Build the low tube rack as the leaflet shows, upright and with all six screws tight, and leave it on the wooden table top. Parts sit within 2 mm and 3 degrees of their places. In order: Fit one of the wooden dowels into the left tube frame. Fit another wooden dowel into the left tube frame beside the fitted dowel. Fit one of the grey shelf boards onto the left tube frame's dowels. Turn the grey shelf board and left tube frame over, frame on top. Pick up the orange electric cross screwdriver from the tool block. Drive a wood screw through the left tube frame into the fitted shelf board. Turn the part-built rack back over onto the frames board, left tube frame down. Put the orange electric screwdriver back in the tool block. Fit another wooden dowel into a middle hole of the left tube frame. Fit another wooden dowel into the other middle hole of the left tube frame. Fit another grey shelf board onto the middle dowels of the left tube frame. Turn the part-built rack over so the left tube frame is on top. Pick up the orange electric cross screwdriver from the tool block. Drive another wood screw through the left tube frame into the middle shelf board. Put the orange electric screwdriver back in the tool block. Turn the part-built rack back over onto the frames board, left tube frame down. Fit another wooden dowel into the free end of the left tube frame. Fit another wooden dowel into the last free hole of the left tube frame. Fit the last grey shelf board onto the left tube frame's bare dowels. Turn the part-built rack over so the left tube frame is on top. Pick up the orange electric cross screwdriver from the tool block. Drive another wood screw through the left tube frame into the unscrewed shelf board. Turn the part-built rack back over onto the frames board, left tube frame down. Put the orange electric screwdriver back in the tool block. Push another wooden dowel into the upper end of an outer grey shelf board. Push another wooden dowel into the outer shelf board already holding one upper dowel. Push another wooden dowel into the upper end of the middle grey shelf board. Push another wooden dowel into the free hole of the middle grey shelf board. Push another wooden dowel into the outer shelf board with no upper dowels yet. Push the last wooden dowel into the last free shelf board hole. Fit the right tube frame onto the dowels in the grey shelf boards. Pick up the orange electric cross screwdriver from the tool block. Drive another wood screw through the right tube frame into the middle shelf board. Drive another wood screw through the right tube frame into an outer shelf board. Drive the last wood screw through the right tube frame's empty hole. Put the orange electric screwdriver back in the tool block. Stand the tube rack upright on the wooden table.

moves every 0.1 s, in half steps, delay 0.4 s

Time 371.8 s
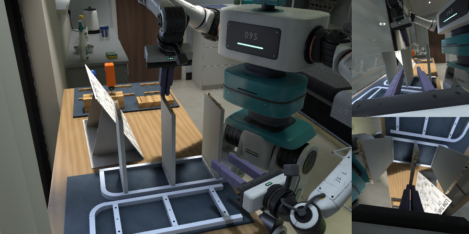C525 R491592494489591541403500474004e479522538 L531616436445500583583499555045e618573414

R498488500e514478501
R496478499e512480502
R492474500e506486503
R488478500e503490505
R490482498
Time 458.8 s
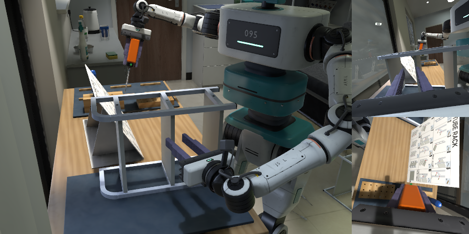C525 R445605615480590462409468474042e529568654 L500608449450500587587501550040e598583421

R496436389473482503500
R500436390476482500500
R502436391480484498500e436486484
R504436393485486495500e432478481
R505438395489488492500e427468476
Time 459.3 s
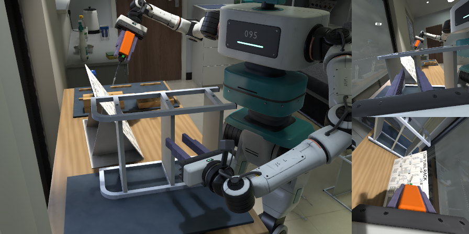C525 R442588583479568430418449475042e521574652 L500608449450500587587501550040e598583421

R505440395496492489500
R505442395500494488500
R507444396505498485500
R509446396509500483500
R509450396515504483500
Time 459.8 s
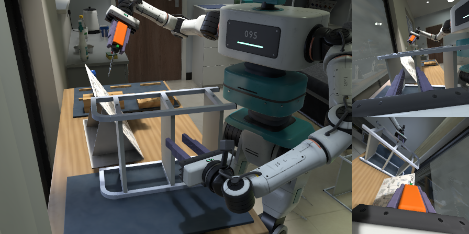C525 R443571553493556417420448472042e502568647 L500608449450500587587501550040e598583421

R509456396522510480500
R511460396530514479500e431414391
R515464397536516480500
R517472399542520483500
R520484402547520486500
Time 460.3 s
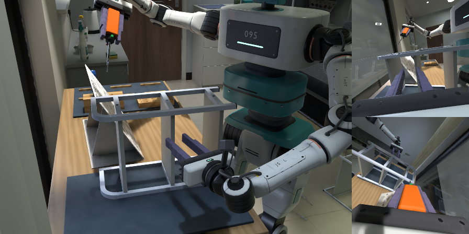C525 R445556524504562422413463467042e479551631 L500608449450500587587501550040e598583421

R524496405550518491500
R525508411553516498500
R527522420552508504500
R528534428549500509500
R524532448537494511500
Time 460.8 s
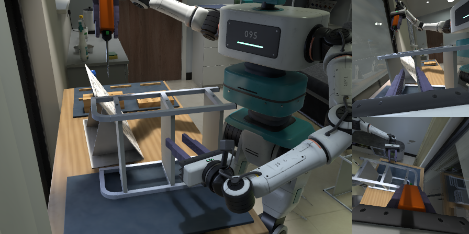C525 R449548496507586449404492473042e465526593 L500608449450500587587501550040e598583421

R516524468522492510500
R506512489511494506500
hold
R500498500
hold
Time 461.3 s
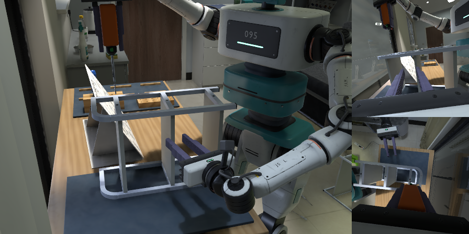C525 R456555475502600492403501477042e477515547 L500608448450500587587500550040e598583421

hold
R502498500
hold
hold
hold
R500500500
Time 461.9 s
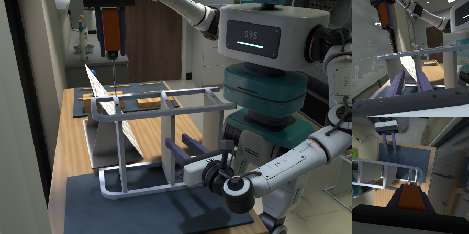C525 R457556473500600497403499475042e480515542 L500608449450500587587501550040e598583421

R500504500
R500508500
R500508500
R502508500502500498500
R502508500
R502508498
R500506500
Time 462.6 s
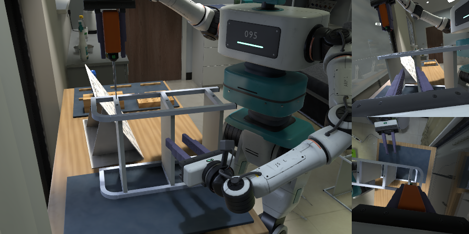C525 R457558473500600497403499475042e479516542 L500608449450500587587501550040e598583421

R500506500
R500506500
R502506500
R502506500
R500506500
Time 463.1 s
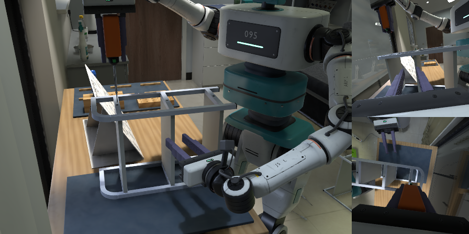C525 R457560473501600498403500475042e478517542 L500608449450500587587501550040e598583421

R500506500
R500506500
R500508500
R502510502
R502510502
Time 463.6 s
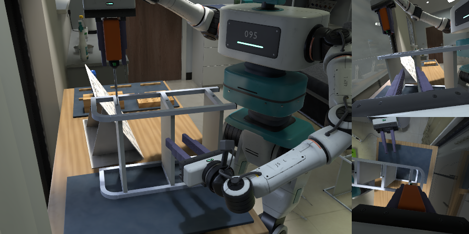C525 R457563473501600498403500475042e477518543 L500608449450500587587501550040e598583421

R500508500
R500508500
R500508500
R500512500
R500498500
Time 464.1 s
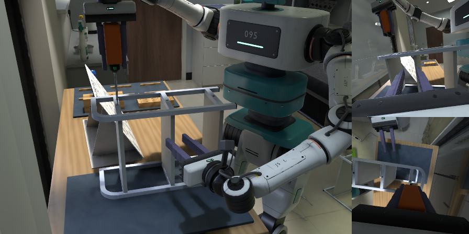C525 R457566473501600498403500475042e476519544 L500608449450500587587501550040e598583421

hold
hold
hold
hold
hold
